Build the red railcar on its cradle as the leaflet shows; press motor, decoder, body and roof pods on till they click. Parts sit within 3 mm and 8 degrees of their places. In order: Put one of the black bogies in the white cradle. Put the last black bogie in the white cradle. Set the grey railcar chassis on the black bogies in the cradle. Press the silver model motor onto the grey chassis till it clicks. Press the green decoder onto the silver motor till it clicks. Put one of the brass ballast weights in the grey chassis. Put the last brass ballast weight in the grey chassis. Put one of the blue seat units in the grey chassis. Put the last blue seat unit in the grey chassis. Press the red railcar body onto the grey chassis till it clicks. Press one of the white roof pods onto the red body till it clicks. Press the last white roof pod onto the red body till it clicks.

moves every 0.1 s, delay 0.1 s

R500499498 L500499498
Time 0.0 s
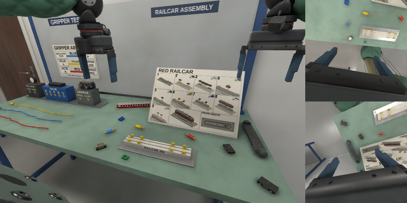C524 R580527358500600500411500545110e674525294 L454527370500600499589500455110e350475297

B500502500
B499507500
R500498499 B498514500
B497521500
B497528500
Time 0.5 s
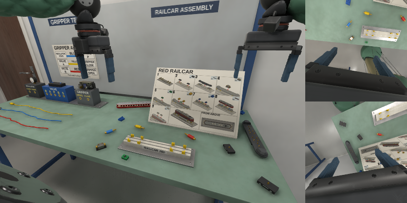C524 R576527359500600500411500545110e671525295 L450527371500600499589500455110e347475298

B496535499
B495541499
B495545500
B494549500
L500498498 B494550500
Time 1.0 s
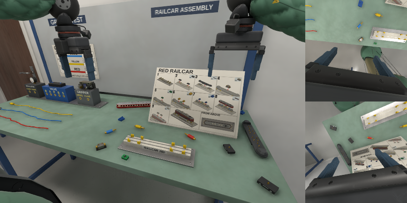C524 R557527366500600500411500545110e653525302 L431527378500600499589499455110e329475305

B494552500
B494552500
B494551499
B494550499
B494547500
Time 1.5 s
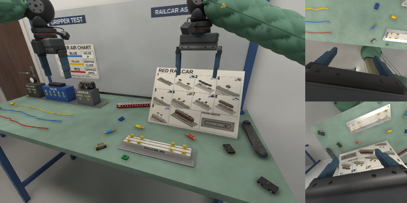C524 R532527376500600500411500546110e629525310 L406527388500600499589499455110e305475315

B495543500
B495539500
B496532500
B497525500
B498519500
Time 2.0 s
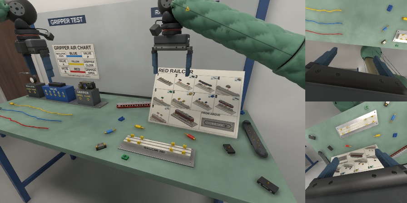C524 R513527383500600500411500546110e609525317 L387527395501600499589499455110e284475322

B499512500
hold
hold
hold
hold
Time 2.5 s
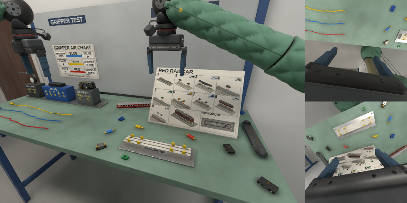C524 R510527384500600500411500546110e604525319 L384527396500600499589500455110e279475325

hold
hold
hold
hold
R509506494500498500500e509495491
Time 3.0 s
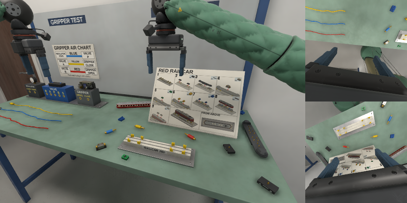C524 R509527384500600500411500546110e604525320 L383527396500600499589499455110e279475324

R518514491500496500500e518490479
R528522487500494500500e527481466
R534528484500493500482e531475457 L500498498
R538530483501492500500e530474453
R540532483500492501466e527493456
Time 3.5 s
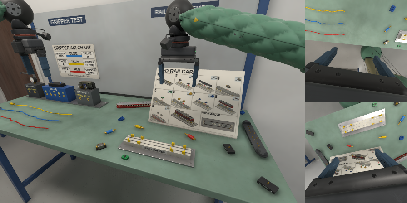C524 R522538379501600500407501537098e615517306 L384527396500600499589499455110e279475324

R539532483500492501500
R540534483500492500482
R540534482500491500500
R541534482500491500483
R540533482500491500500
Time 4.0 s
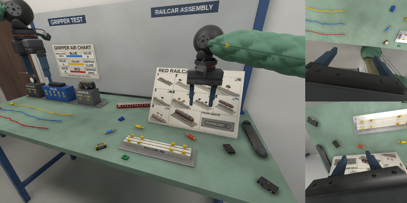C524 R543556372500600500402500522046e628521284 L384527396500600499589499455110e279475324

R539533482500492500500e513516463
R538534482500492500500
R537535484500492500500
R534536485500492500500
R529535487500493500500
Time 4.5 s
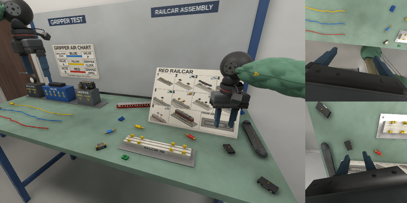C524 R563574364499600500400500507039e636530263 L384527396500600500589499455110e279475324

R519532491500494499500
R508524495
R503512498501499500500
hold
R500499499
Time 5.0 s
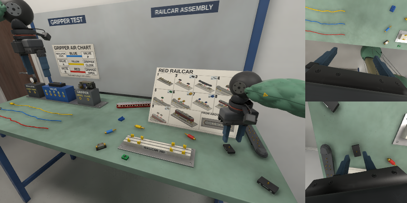C524 R570587361500600500400500500039e638536255 L384527396500600499589499455110e279475324

hold
hold
hold
R500498498
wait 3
Re500494503
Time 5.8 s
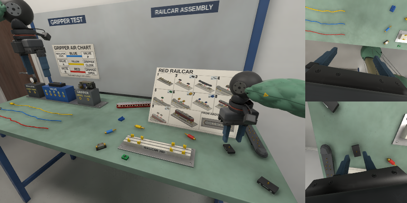C524 R570587361500600500400500500039e638536254 L384527396500600499589499455110e279475324

Re500483505
Re501475504
Re500475505
Re500475505
Re499475506 Le502501507
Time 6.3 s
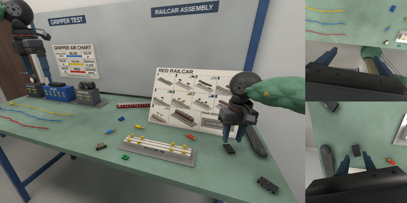C524 R570587361500600500400500500039e638527255 L384527396500600499589499455110e279476324

Re498475506
Re498474505
Re497476507
Re497474506
Re496473507
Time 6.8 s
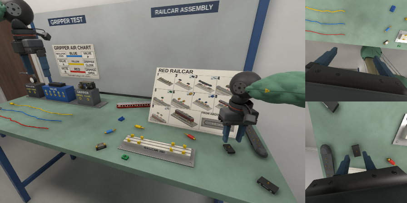C524 R570587361500600500400500500039e638513256 L384527396500600499589499455110e279476324

Re495474508
Re494475509
Re493474510
R500498499e493473509
Re492473510
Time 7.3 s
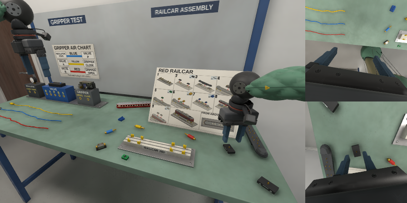C524 R570587361500600500400500500039e635499258 L384527396500600499589499455110e279476324

Re491472510
Re490472511
Re489473512
Re491480510
hold
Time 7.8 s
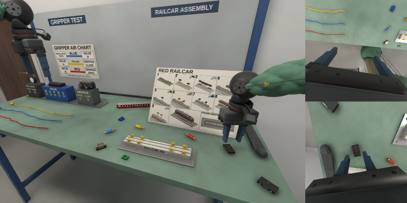C524 R570587361500600500400500500039e631484261 L384527396500600499589499455110e279475324

hold
hold
hold
hold
R499507499500499500500e503514506
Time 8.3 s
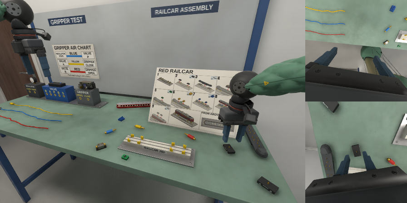C524 R570587361500600500400500500039e630481261 L384527396500600499589499455110e279476324

R499515499e507527506
R500520499e508533506
R501519499e507531505
R501516498e503523507
R500510498500500499500e501512507
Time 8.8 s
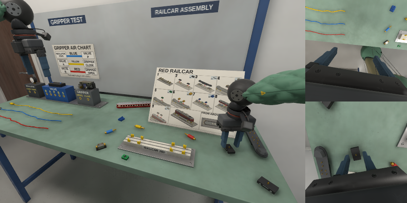C524 R570594361500600500400500499039e633493262 L384527396500600499589499455110e279475324

R499504499
hold
hold
R501499499500500500476
hold
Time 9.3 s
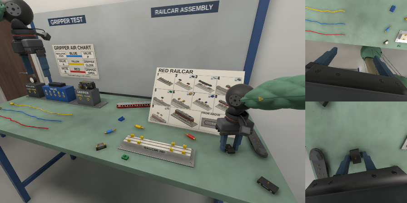C524 R569597361501600500400501499039e633496263 L383527396500600499589499455110e279475324

hold
hold
R500499498
hold
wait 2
R501489499
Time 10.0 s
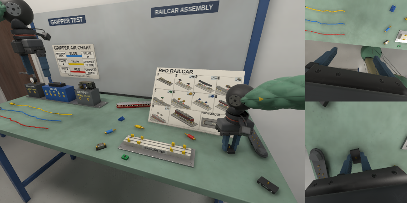C524 R570597361501600500400501499025e633496263 L384527396500600499589499455110e279475324

R501480499
R500474499
R500475498e498490498
R500482499e498493501
Re499498503
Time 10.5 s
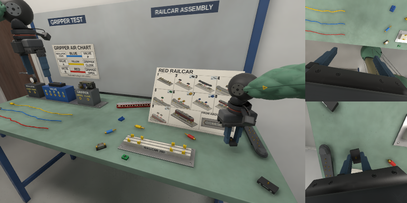C524 R570588361501600500400501499025e633492260 L384527396500600499589499455110e279476324

hold
hold
hold
hold
R497492498500507500500
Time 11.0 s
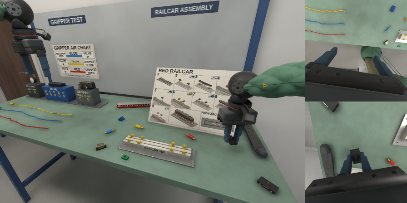C524 R570587361501600500400501499025e633491260 L384527396500600499589499455110e279476324

R494485498500515500500
R489484498500519500500
R485487498500520500500e495490510
R483490498500520500500e494490513
R482492498500519500500e495491512
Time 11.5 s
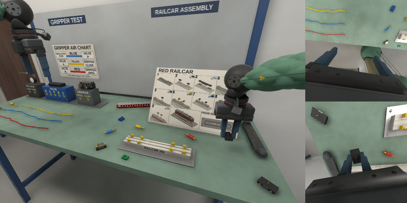C524 R564581361501600500404501527025e632488261 L384527396500600499589499455110e279476324

R482495498500519501500e495495513
R482495498500519501500e495495513
R482496497500519501500e494495514
R481496497500520500500
R481497498500519500500
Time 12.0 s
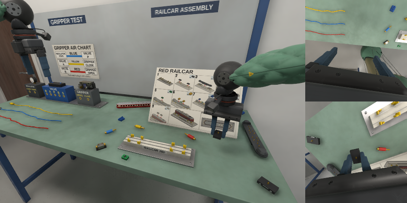C524 R555579360500600499419500559025e629483266 L384527396500600499589499455110e279475324

R480497498501519500500
R481498498501519500500
R481498498500520500500e493494516
R481499497500519501500e491493517
R481499497500519500500
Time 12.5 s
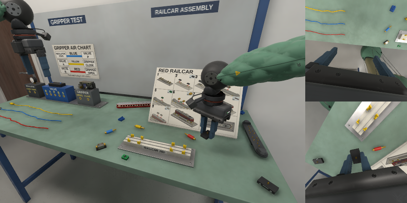C524 R544578359500600500445500583025e626480272 L384527396500600499589499455110e279475324

R481500497500519500500
R481499498500519500500
R481500498500519501500
R481500498500519501500
R481501497500520500500e489493518
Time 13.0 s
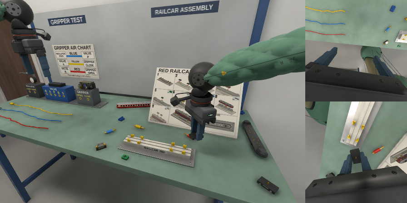C524 R534579358499600499477500597025e622477279 L384527396500600499589499455110e279475324

R481501497501520500500e487492519
R481502498501519500500
R481502498500519500500
R483505498500519500500
R484507498500519500500
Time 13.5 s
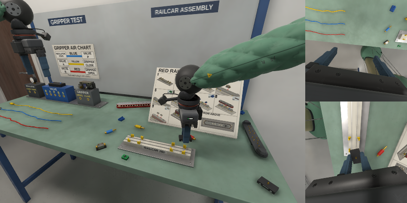C524 R524581357500600500512500599025e616473286 L384527396500600499589499455110e279475324

R489511498500516500500
R493513498501512500500e493503515
R497509498501507501500
hold
hold
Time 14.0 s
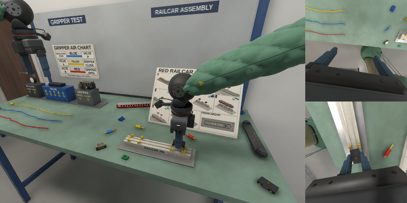C524 R520586357499600500534500594025e613473293 L384527396500600499589499455110e279475324

hold
R499503500
R499506500500500499500
R499507499
R500505499
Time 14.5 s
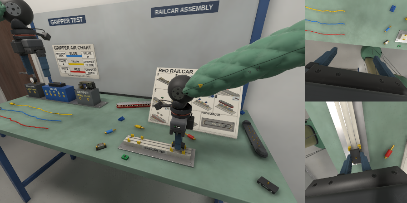C524 R519588357500600500534500594025e612474294 L384527396500600499589499455110e279475324

R500504499
R500503499
R500502498
R501502498
hold
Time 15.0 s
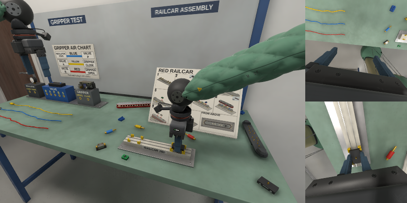C524 R519590357500600500534500594025e612476295 L384527396500600499589499455110e279475324

hold
R500500499500500500515
R500500499500500500512
hold
hold
R500492498
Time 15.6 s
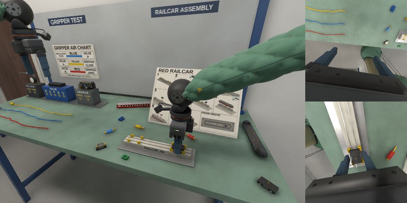C524 R519591357500600500534500594037e612476295 L384527396500600499589499455110e279475324

R501480498
R509473493500504500500e503486484
R524475484500509500500
R538481475500513500500
R546488471500515500500e524502448
